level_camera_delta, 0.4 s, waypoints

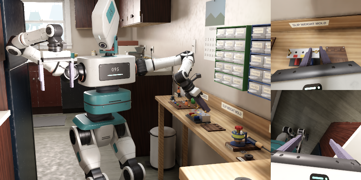R -371 233 1334, 0 100 0, -84 0 -54, 128. L 412 427 1629, 62 77 19, 30 -1 -96, 34. Base. Camera 510, 0 19 98, 100 1 0

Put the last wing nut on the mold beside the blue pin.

R500500500 L500504500500500500491 B500500500
